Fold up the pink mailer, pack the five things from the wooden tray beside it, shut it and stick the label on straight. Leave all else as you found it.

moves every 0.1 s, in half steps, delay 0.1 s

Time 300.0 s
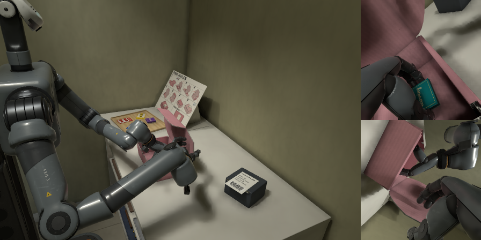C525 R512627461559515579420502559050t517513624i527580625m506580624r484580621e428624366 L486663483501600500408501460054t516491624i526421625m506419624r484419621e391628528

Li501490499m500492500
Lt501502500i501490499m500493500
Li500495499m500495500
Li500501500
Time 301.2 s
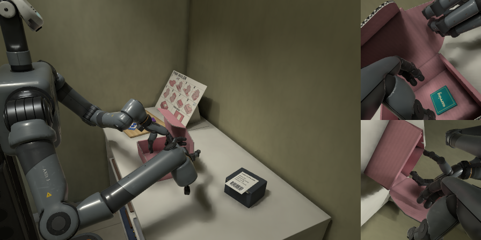C525 R512627461559515579420502559050t517513624i527580625m506580624r484580621e428625366 L479639489501600500407501463066t517494624i527412625m506411625r484412621e391625534

L453492595500512500500
L452498597499512502500
L452502595499512502500
L453502593502512501500
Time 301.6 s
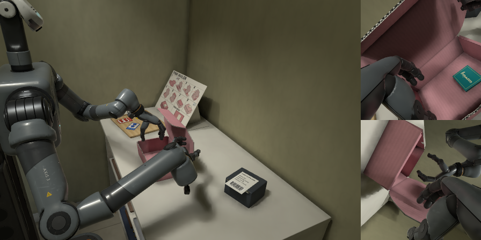C525 R512627462559515579420502559050t517513624i527580625m506580624r484580621e428625366 L468638510501600500404501472067t517496624i527412625m506411625r484411621e373626548

L452500595502512501500
L452500595500510500500
L452502595500510500500e411468541
L452502595502512501500
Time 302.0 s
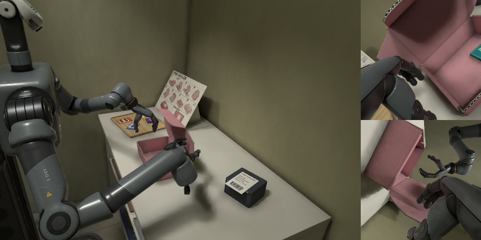C525 R512627462559515579420502559050t517513624i527580625m506580624r484580621e428625366 L457638531501600500402501480067t517496624i527412625m506411625r484411621e353621557

L454504596500514500500
L456508596500518500500
L458514597500520500500
L461518596500522500500
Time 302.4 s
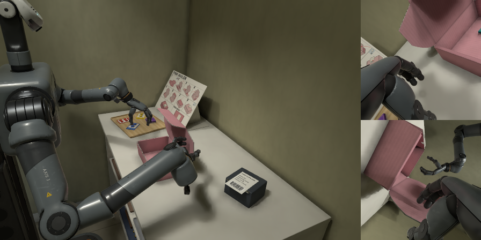C525 R512627461559515579420502559050t517513624i527580625m506580624r484580621e428625366 L448640552501600500400501494067t517496624i527412625m506411625r484411621e335611562

L461518596502522501500
L461518596502524501500e464466508
L461520596499524502500e475472506
L461520596499524502500e486476507
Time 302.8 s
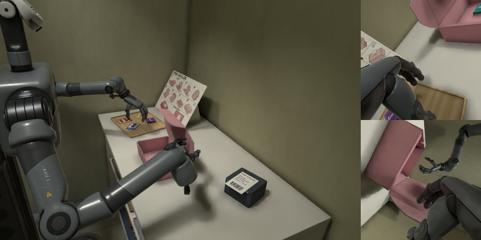C525 R512627461559515579420502559050t517513624i527580625m506580624r484580621e428625366 L439644573500600500401500513067t517496624i527412625m506411625r484411621e327603564

L461520596500524500500
L469516574500518500500
L486506535502510501500
L497500507
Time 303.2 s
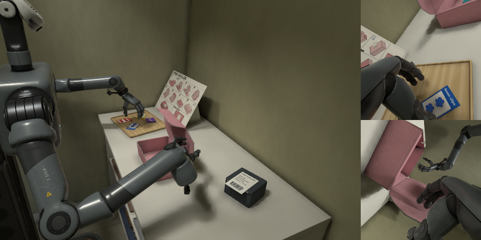C525 R512627462559515579420502559050t517513624i527580625m506580624r484580621e428625366 L432648588501600500404501526067t517496624i527412625m506411625r484411621e326601565

hold
hold
L500540500
L500574500
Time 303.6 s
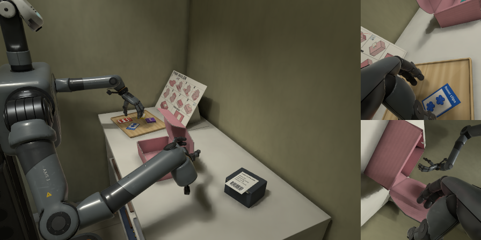C525 R512627461559515579420502559050t517513624i527580625m506580624r484580621e428625366 L432651588500600501404500526067t517496624i527412625m506411625r484411621e327602565

L500572500
L500550500
L498526499
hold
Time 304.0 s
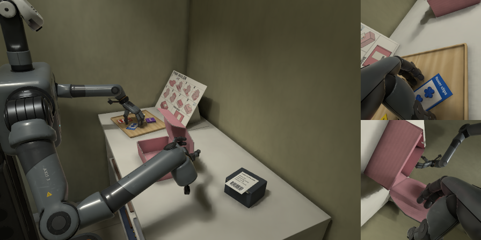C525 R512627461559515579420502559050t517513624i527580625m506580624r484580621e428625366 L433662588501600501404500526067t517496624i527412625m506412625r484411621e328606563

Lm500499500
Lt500497500i500503500m500503500r500503500
Lt500492500i499509500m500509500r501509500
L498504499t500488500i499513500m500512500r501512500
Lt500488500i499507500m500512500r501511500
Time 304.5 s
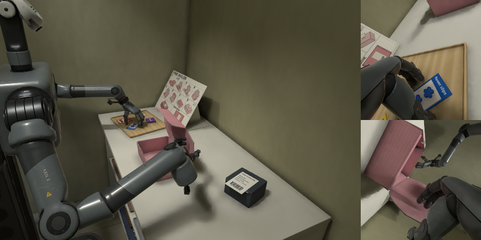C525 R512627461559515579420502559050t517513624i527580625m506580624r484580621e428625366 L433662588501600501404501526060t517493624i527417625m506415625r484416621e328606563

Li500505500m500505500r500505500
Lt500497500i500503500m500503500r500503500
Lt501496500m500501500r500501500
Lt501490499i500506499m500503499
Lt501484498i499508499m500504499r500502500
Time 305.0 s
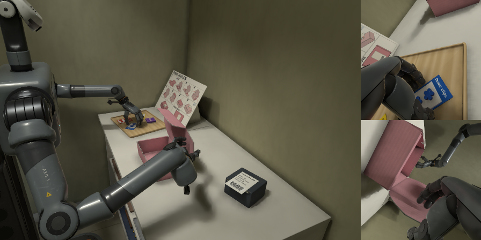C525 R512627461559515579420502559050t517513624i527580625m506580624r484580621e428625366 L432662588500600501404500526047t517488624i526424624m506424624r485424621e328606563

hold
Lt501483498i499509499m500506499
Lt501483498i499510499r500503499
L500500500
L500480500
L498456499
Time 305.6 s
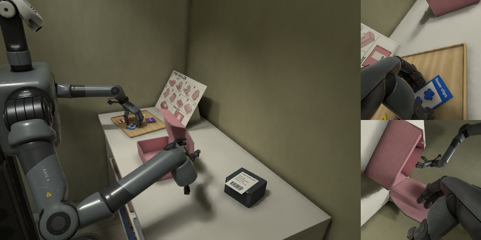C525 R512627462559515579420502559050t517513624i527580625m506580624r484580621e428625366 L432660588500600501404500526046t517487624i526425625m506424624r485425621e327605563

L499444497
L500446500
L500466500
hold
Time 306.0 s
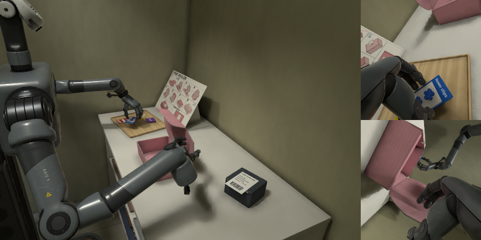C525 R512627461559515579420502559050t517513624i527580625m506580624r484580621e428625366 L432650588500600501404500526046t517487624i526425625m506424624r485425621e326601565

hold
hold
L517488462500488500500
L536478422500476500500
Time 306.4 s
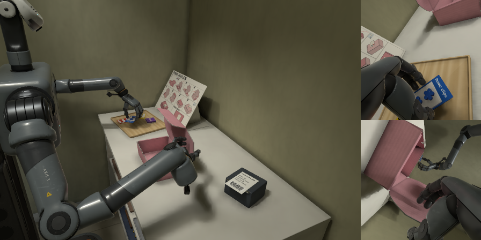C525 R512627462559515579420502559050t517513624i527580625m506580624r484580621e428625366 L434649585500600501403500523046t517487624i526425625m506424624r485425621e326602565

L540476406500472500500
L540476408500472500500
L541476409498474499500
L541476409499474497500
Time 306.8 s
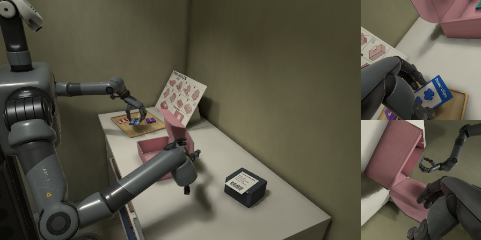C525 R512627461559515579420502559050t517513624i527580625m506580624r484580621e428625366 L443644565500600501400500502046t517487624i526425625m506424624r485425621e329606564

L541476409501472498500
L540478408500474500500
L541482409498478499500
L543486410498480499500
